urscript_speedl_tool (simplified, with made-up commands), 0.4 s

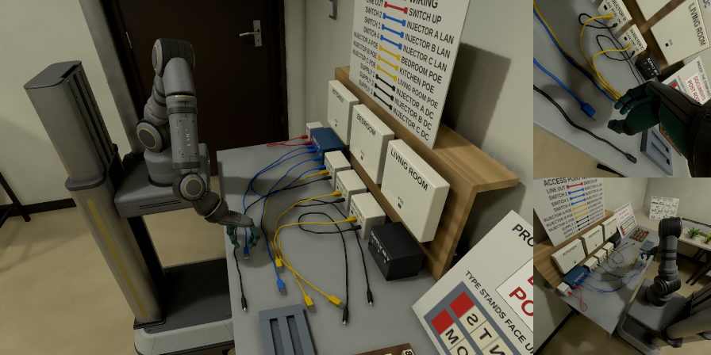R -105 638 609, 1 99 -14, 100 -1 6, 20, tips 13 23 105, 20 55 105, 5 56 105. Base. Camera 1455, -4 58 82, 100 7 0

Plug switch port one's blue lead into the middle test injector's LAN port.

speedl(in_tool([0.061, 0.003, 0.017, 0.02, 0.01, -0.04]), a=5)
rq_move(183)
set_thumb([-0.001, -0.002, -0.002])
set_index([0.000, 0.005, 0.000])
set_middle([0.000, 0.003, 0.000])
set_base([0.000, 0.000, 0.000])
